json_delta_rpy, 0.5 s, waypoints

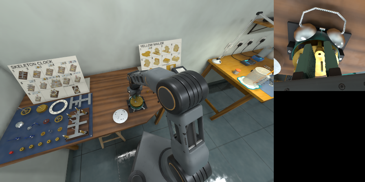R 393 320 72, 0 0 -100, 83 -56 0, 19. Base. Head 17 52. Camera 12 189 643, 59 18 -79, 29 -96 0

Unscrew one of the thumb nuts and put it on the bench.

{"arm": {"rotation": {"roll": 0.0, "pitch": 0.0, "yaw": 2.0}, "grip": 0.00}}
